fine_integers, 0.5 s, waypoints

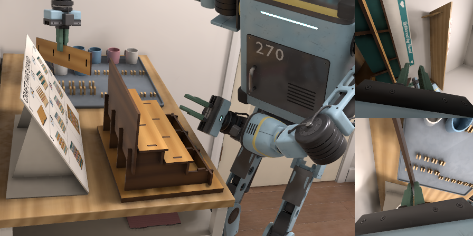R 376 -657 171, 13 15 -98, -98 16 -11, 5. L 341 -156 155, 69 -58 42, -55 -6 83, 24. Base. Camera 1331 519 724, -72 -51 -46, -62 77 12
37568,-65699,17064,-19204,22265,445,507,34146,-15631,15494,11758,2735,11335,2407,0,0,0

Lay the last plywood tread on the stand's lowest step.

36478,-55042,23341,-22701,15036,936,7,30947,-18741,20801,8708,-2364,14065,2407,-2,3,0
